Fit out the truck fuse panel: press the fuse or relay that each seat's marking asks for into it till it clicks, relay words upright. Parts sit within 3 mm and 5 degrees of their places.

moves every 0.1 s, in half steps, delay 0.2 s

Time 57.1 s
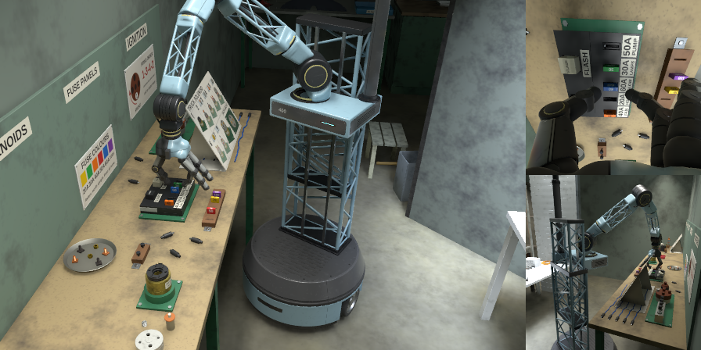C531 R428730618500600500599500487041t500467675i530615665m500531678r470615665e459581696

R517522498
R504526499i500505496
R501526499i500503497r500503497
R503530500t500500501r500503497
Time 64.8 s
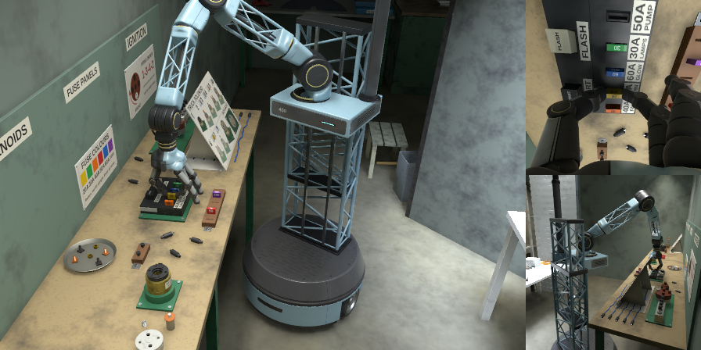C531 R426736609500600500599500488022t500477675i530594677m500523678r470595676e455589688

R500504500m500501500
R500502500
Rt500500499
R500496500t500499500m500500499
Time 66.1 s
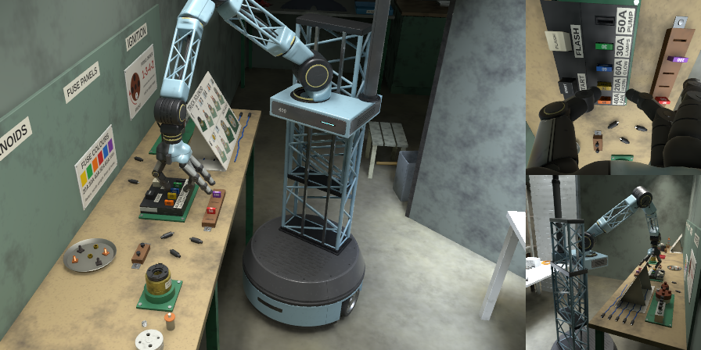C531 R432729608500600500599500487042t500467675i530619662m500532678r470621661e459582689

R500526500
R503530500t500500501
R503530500r500501500
R503530500
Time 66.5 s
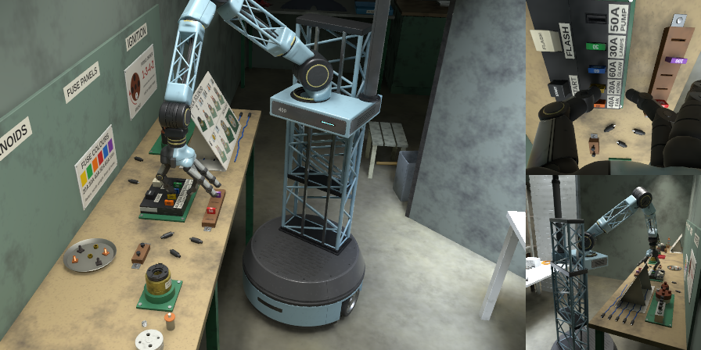C531 R434732608499600500599501487042t500466675i530625657m500532678r470624657e459583687

hold
Rt500498503
Rt500497503
R503526500
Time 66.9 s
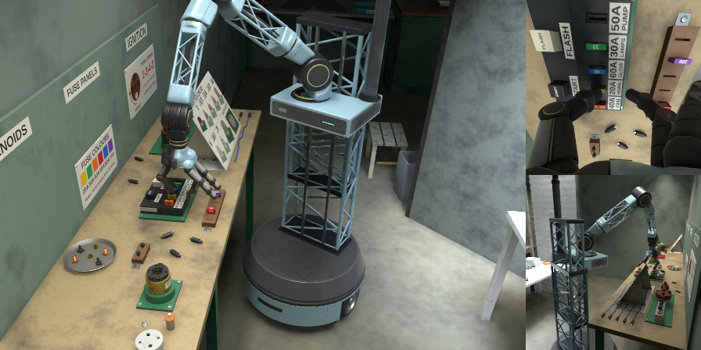C531 R434733608496600500599504487040t500468674i530625657m500532678r470625657e460582685

R503516500t500496503
R504502499t500496504
R509484497
R516468491e498494521
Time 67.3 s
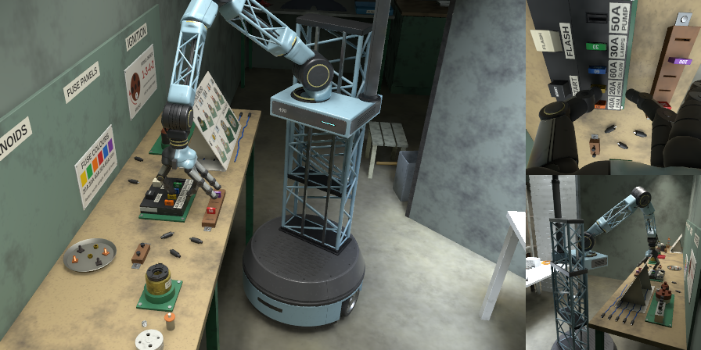C531 R434733608496600500599504487040t500468675i530625657m500532678r470625657e461582685

R538468479t500500499
R562482467t500502498
R579500459
R585508457
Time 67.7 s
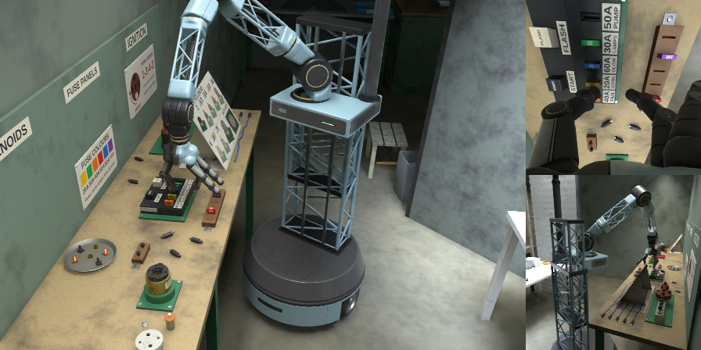C531 R438728606499600500599501487044t500464678i530625657m500532678r470625657e462580687

R579518459
R568528464
R543540476
R522546488
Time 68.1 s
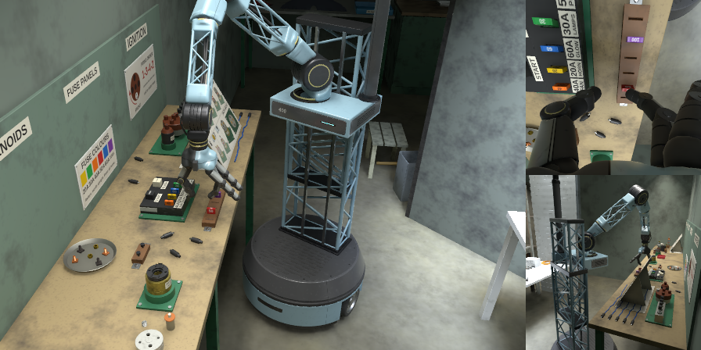C531 R453729598500600500599500488042t500466676i530625657m500532678r470625657e467578677

R506542497
R501528499
R500514500
hold
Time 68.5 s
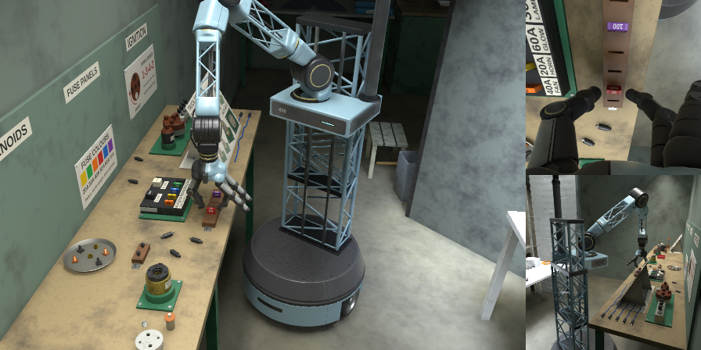C531 R461738594500600500599500488042t500467676i530625657m500532678r470625657e467582670

hold
hold
hold
R501502501t500504500m500497500
R500502503t500508500m500493500
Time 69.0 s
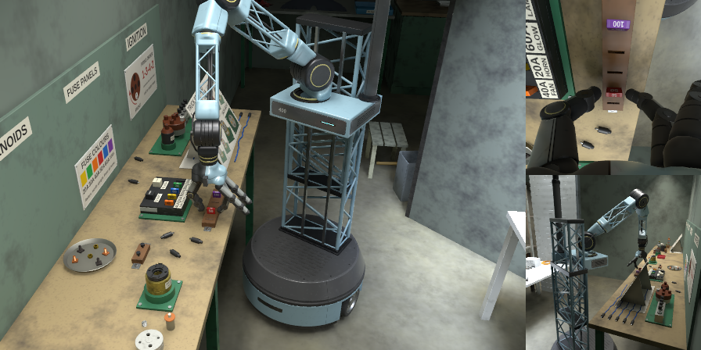C531 R461740593500600500599500488042t500467676i530625657m500532678r470625657e466584669

Rt500511500m500490500
Rt500506500m500490500
Rt500506500m500495500
R501498501t500505498m500494498
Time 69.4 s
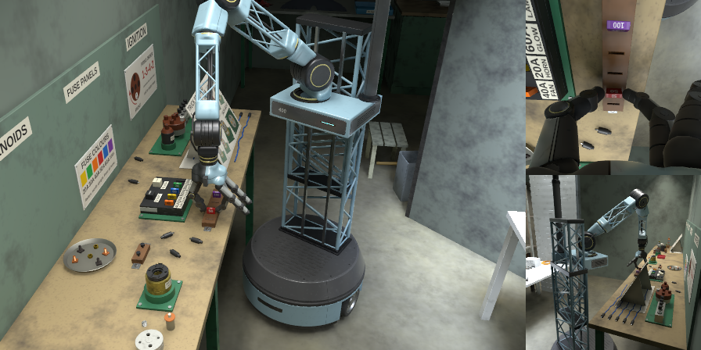C531 R461740594500600500599500488030t500473676i530625657m500526678r470625657e466584669

R500488500t500513495i500496503m500481492r500496503
R500472500t500520491i500492506m500469485r500493506
R497450506t500522490i500492506m500467484r500493506e507476531
R490434515t500522491i500492506m500466485r500492506
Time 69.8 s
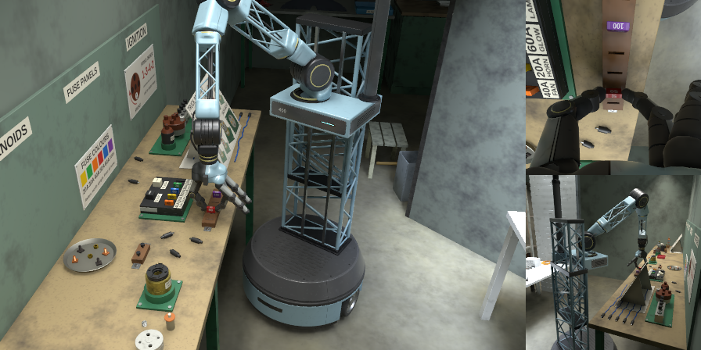C531 R461739594500600500599500488023t500476676i530622659m500523678r470622659e467583669

R473438536i500492506m500466484r500492506
R458456555i500492505r500492506
R445478573i500492505r500492505
R439492581i500492505r500492505
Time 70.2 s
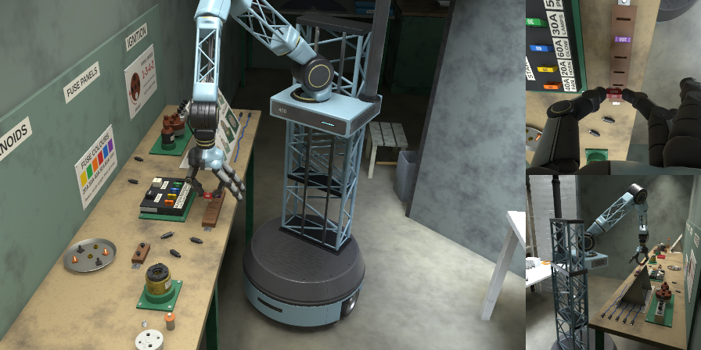C531 R457726599500600500599500488022t500477675i530612667m500523678r470613666e469576678

R439502584i500492505r500493504
R437504583i500492505r500493504
R436504584i500492504r500494503
R439504584e486502565
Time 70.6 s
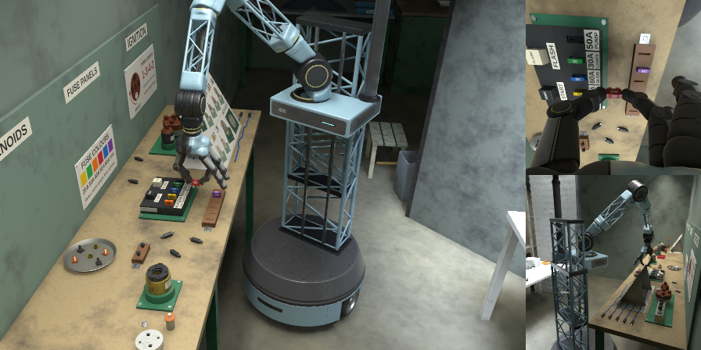C531 R445725616500600500599500488022t500477675i530602673m500523678r470604672e467573692

R443510577r500496502e484506559
R452516566i500498501r500496502
R470522541
R487524518
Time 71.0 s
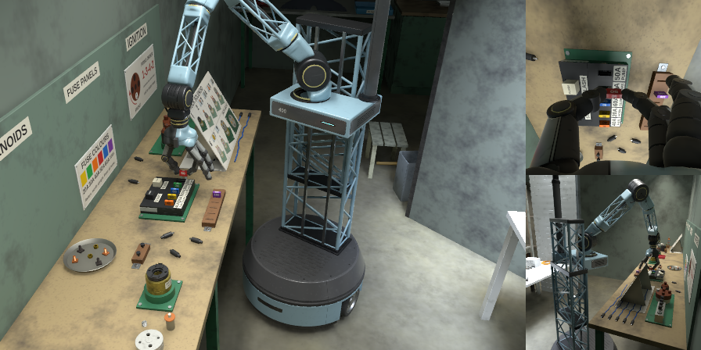C531 R433726631500600500599500488022t500477675i530596676m500523678r470599675e464574705

R496516504
R499506501
hold
hold
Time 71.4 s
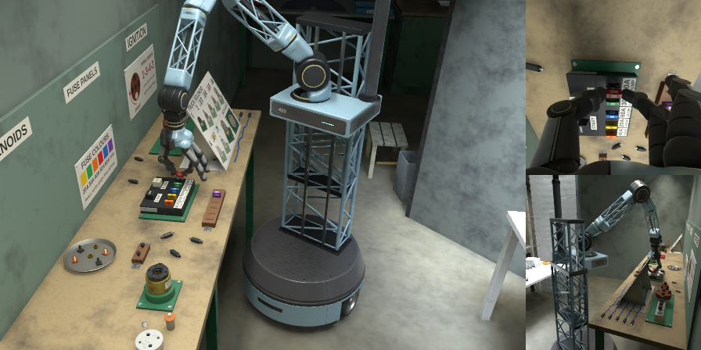C531 R429730637500600500599500488022t500477675i530595676m500523678r470596676e461576708

hold
hold
R500500500500498500500
hold
hold
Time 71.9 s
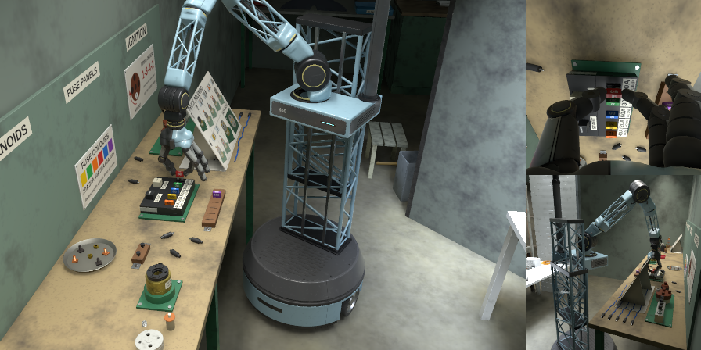C531 R429730637500600500599500488022t500477675i530595676m500523678r470596676e462576708

hold
R501504501
R501510501
R500512500
R500514500
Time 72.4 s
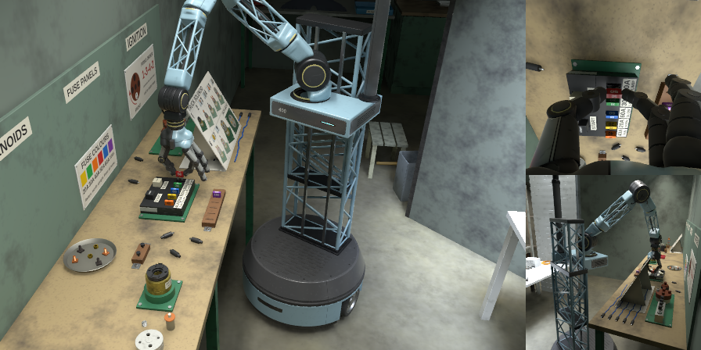C531 R429731637500600500599500488022t500477675i530595676m500523678r470596676e461576708

R501514499
R501514499
R500512500
R500512503
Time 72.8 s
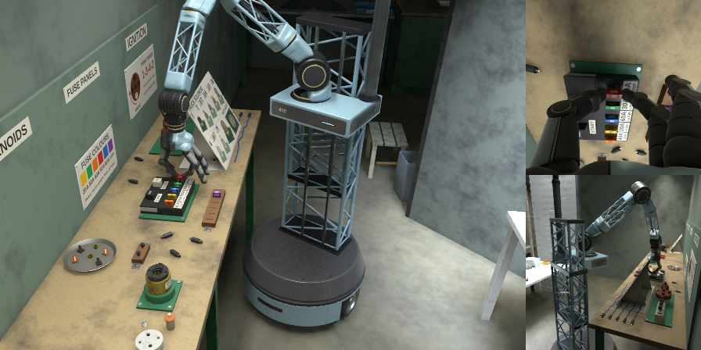C531 R429733637500600500599500488022t500477675i530595676m500523678r470596676e460578707

R500510503
R500510500
R499508499
hold
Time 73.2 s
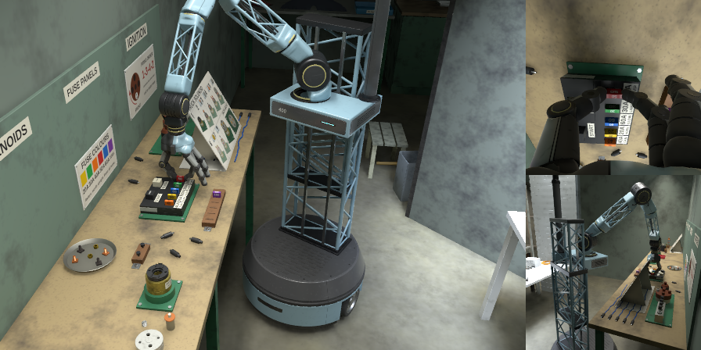C531 R429736637500600500599500488022t500477675i530595676m500523677r470596676e459579706

hold
R500504500
Rt500516494m500474489r500499500
Rt500506498m500491497
R500502500t500499500m500500501r500501500
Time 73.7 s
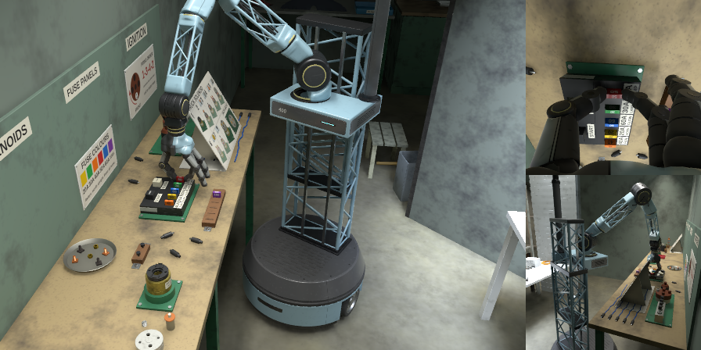C531 R429736637500600500599500488022t500477675i530595676m500523677r470596676e459579705

R500500500m500499500r500501500
Rt500499500m500499500
R500498500t500499500m500500499
R500496500t500497500m500502499
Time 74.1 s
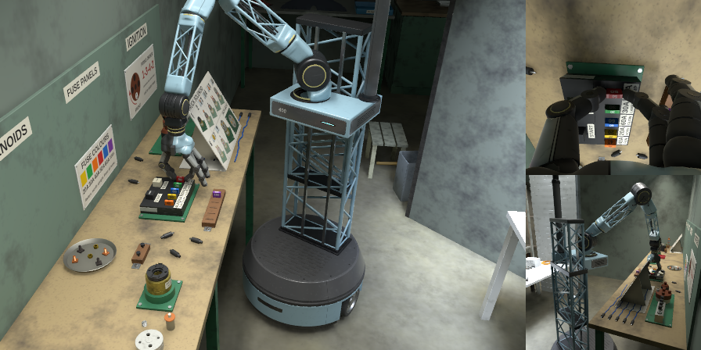C531 R429736637500600500599500488026t500476675i530595676m500525678r470596676e459579705

R500486500t500492500i500510495m500506499r500509495
R500474500t500492500i500517491m500508500r500516491
R508468500i500519489m500505500r500520487
R518472499i500516489m500501500r500516489
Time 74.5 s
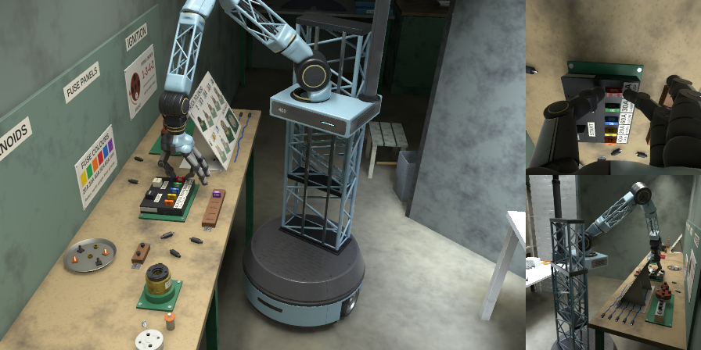C531 R429734637500600500599500488034t500471675i530600674m500529677r470600674e460578706

R533482494i500511491r500513490
R540494493i500509492r500509493
R534510496i500507494
R517520498m500500501
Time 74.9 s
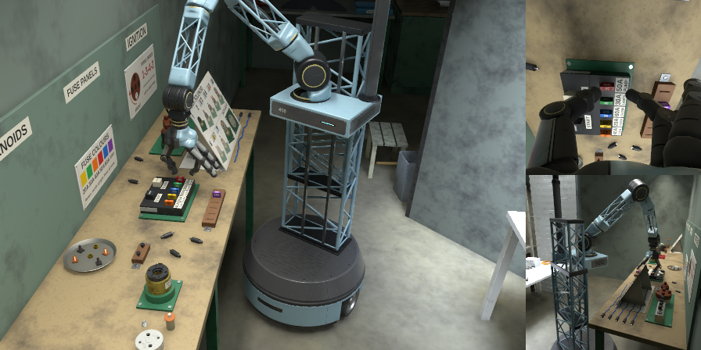C531 R434729636500600500599500488041t500467675i530619662m500532677r470621660e464574707

R504524499
R503524500
R503528500t500500501
R503530500
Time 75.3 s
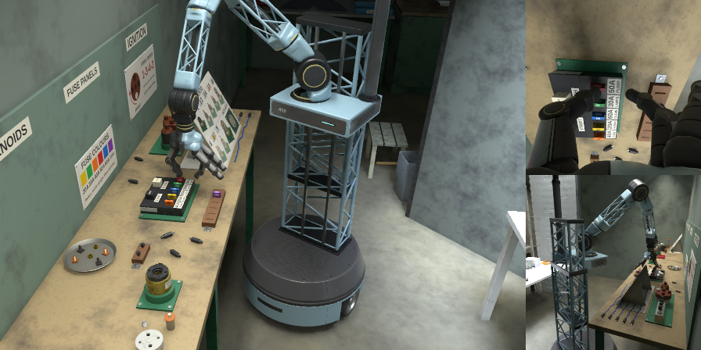C531 R437732636499600500599501488042t500466675i530625657m500532678r470624657e464573704

R503530500
hold
Rt500499503
Rt500498503
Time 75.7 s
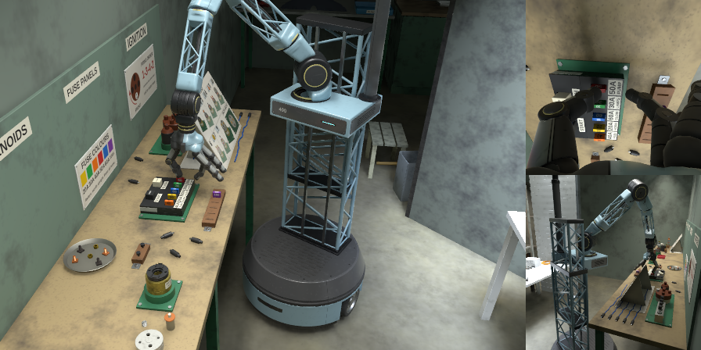C531 R437733636496600500599504488041t500468674i530625657m500532678r470624657e465573701

R504526502t500495504m500502500
R503514500t500490503m500506499
R503494500t500487503m500507500
R500460500t500486502e500494544
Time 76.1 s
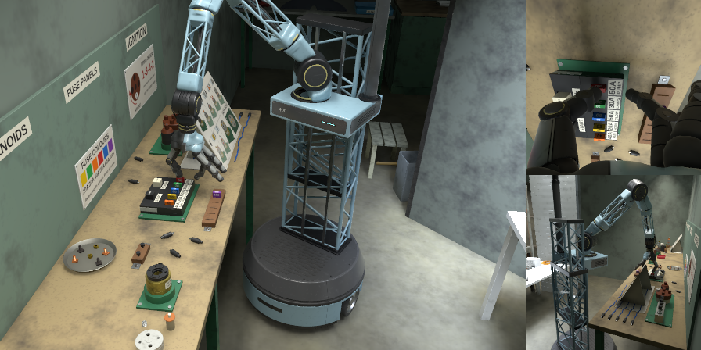C531 R437733636496600500599504488042t500467675i530625657m500533678r470624657e466572701

R499420501t500492500m500503500e522472553
R500398503t500500499e541458550
R500402500t500503499e544458538
R500428500
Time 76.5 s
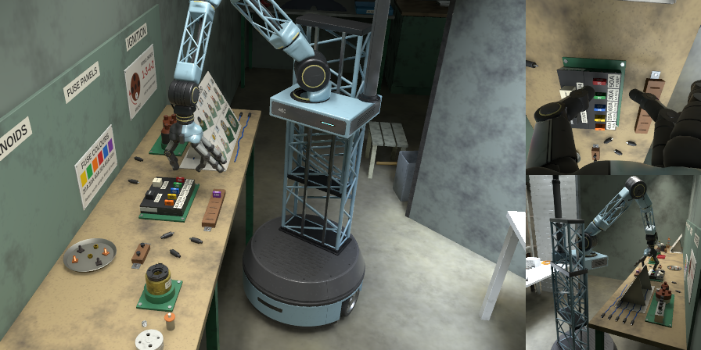C531 R437725636499600500599501488060t500455677i530625657m500538678r470624657e468570707

R500454500t500502499
R500478500
hold
hold
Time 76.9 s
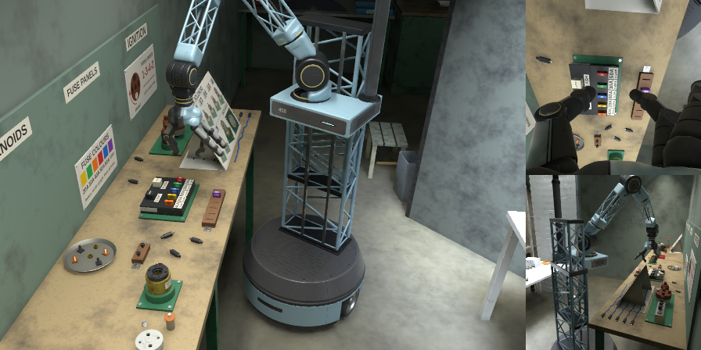C531 R438709636500600500599500488058t500457676i530625657m500539678r470624657e476562713

hold
hold
hold
hold
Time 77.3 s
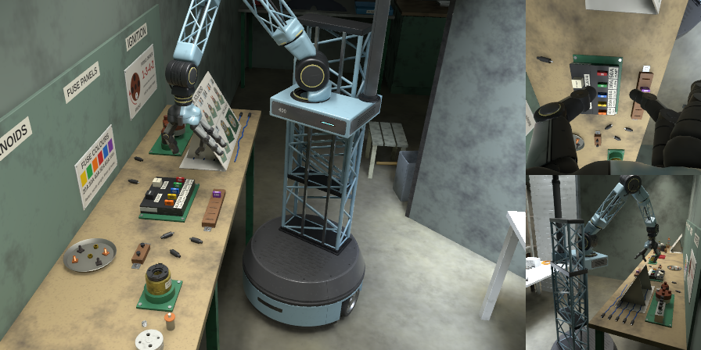C531 R437708636500600500599500488058t500458676i530625657m500539678r470624657e476562713

hold
hold
hold
hold
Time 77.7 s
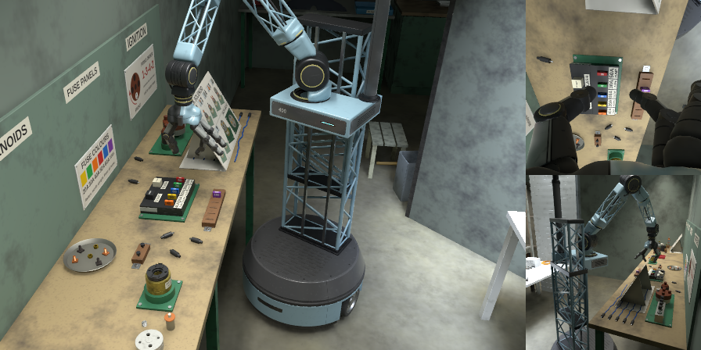C531 R437708636500600500599500488058t500458676i530625657m500539678r470624657e476562713

done
